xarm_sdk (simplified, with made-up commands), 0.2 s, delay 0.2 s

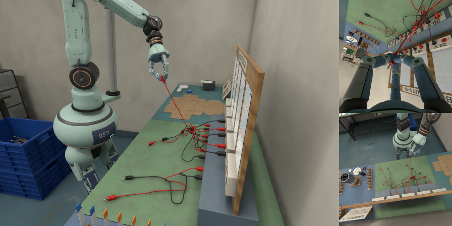R 363 131 360, 47 -33 -82, 76 62 19, 3, tips 0 -12 145, 3 2 142, -11 7 146. Base. Camera 860 -543 556, -52 75 -40, 82 57 -1
arm.set_servo_cartesian([362.6, 130.9, 359.8, 167.1, 32.7, 121.9])
arm.set_gripper_position(19)
arm.move_thumb(0.0, -12.0, 145.1)
arm.move_index(3.2, 1.7, 142.3)
arm.move_middle(-11.3, 7.1, 146.1)
base.move(0.0, 0.0, 0.0)

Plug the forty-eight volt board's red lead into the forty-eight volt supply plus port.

arm.set_servo_cartesian([358.3, 128.9, 369.5, 167.1, 32.7, 121.9])
arm.set_gripper_position(62)
arm.move_thumb(-2.0, 12.1, 129.1)
arm.move_index(-2.8, -1.3, 139.3)
arm.move_middle(14.6, -20.0, 119.1)
base.move(-0.1, 0.0, 0.0)
